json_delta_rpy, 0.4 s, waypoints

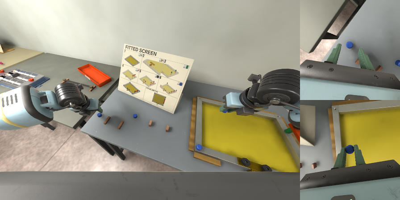R 432 -341 157, 36 -7 -93, -18 -98 0, 23. L 489 305 62, 33 4 -94, 12 -99 0, 48. Base. Head 0 48. Camera 163 0 519, 67 0 -74, 0 -100 0

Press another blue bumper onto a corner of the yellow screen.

{"right": {"position": {"x": 0.1, "y": 0.2, "z": -0.2}, "grip": 0.00}, "left": {"position": {"x": 8.4, "y": 0.7, "z": -44.9}, "rotation": {"roll": 0.0, "pitch": 0.1, "yaw": 0.0}}, "base": {"forward": -0.1, "left": -0.1, "turn_left": 0.0}, "head": {"pan": 0.1, "tilt": 0.0}}
